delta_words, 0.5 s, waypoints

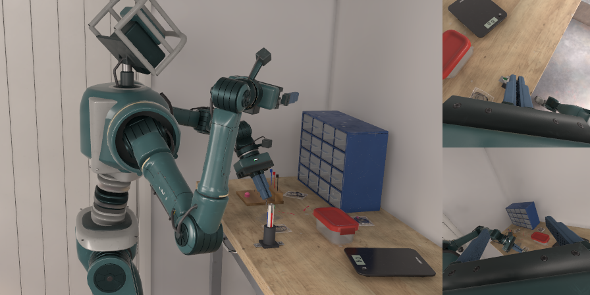R 118 175 1226, 45 7 89, 88 15 -46, 110. L 152 531 1520, 40 81 -43, -82 10 -56, 4. Base. Camera 1576, 1 25 97, 100 -3 0

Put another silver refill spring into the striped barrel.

R right 0 L right 1 down 3 away 1 tipaway 0 close 3 B500500500
